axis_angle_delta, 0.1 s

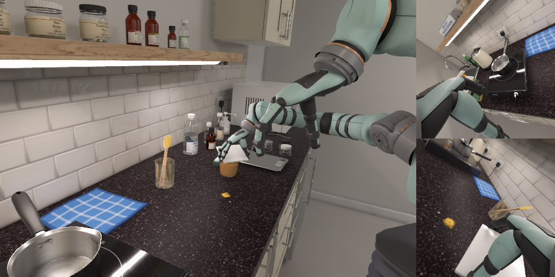R 373 -572 100, 2 9 -100, 100 -5 2, 81, tips 13 -16 100, 19 93 103, 3 91 105. L 537 -40 346, 0 0 -100, -100 0 0, 81, tips 13 10 103, 18 -89 104, 3 -90 105. Camera 772 279 468, -31 -90 -30, -95 31 5

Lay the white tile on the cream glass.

right position: -0.3 -3.0 0.1; rotation: -0.03 0.04 -1.00 4.7; thumb: -0.1 1.2 0.3; index: -0.1 -1.7 0.5; middle: 0.1 -0.8 0.1
left position: 0.0 0.0 0.0
